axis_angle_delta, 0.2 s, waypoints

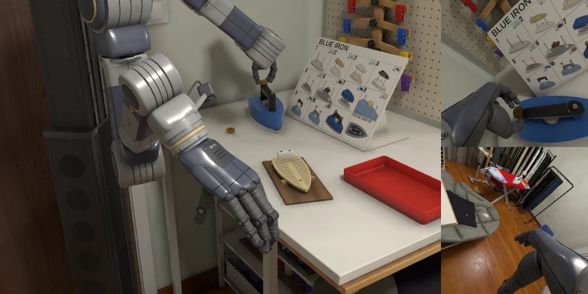R 302 -420 1040, 0 0 -100, 94 -34 0, 96, tips 15 -12 123, 21 106 124, 4 106 125, -13 107 122, -28 104 102. L 262 639 950, -1 1 -100, -75 -66 0, 31, tips 14 -24 124, 24 -69 126, 6 -69 126, -10 -40 66, -22 -39 59. Base. Camera 394 -1030 1441, -16 90 -41, 99 16 -4

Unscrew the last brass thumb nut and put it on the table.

right position: 0.0 0.0 0.0; rotation: -0.99 0.11 -0.10 0.1
left position: 0.1 -0.1 -0.1; rotation: -0.02 -0.01 -1.00 25.5; thumb: 0.0 0.0 0.0; index: 0.0 0.0 0.0; ring: 0.0 0.0 0.0; little: 0.0 0.0 -0.1
base: 0.0 0.0 0.0
